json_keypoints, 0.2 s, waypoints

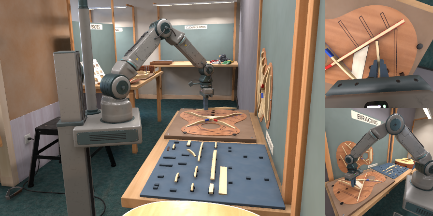R 557 247 62, 0 1 -100, -3 100 1, 6. Base. Camera 134 -1399 482, 10 97 -24, 99 -11 -3
{"arm": {"points": [557.1, 246.1, 182.0, 557.0, 233.8, 61.9, 556.3, 259.8, 62.0]}, "base": [0.0, 0.0, 0.000]}

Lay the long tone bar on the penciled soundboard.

{"arm": {"points": [556.8, 247.4, 167.8, 557.0, 237.0, 47.8, 556.4, 257.1, 47.8]}}
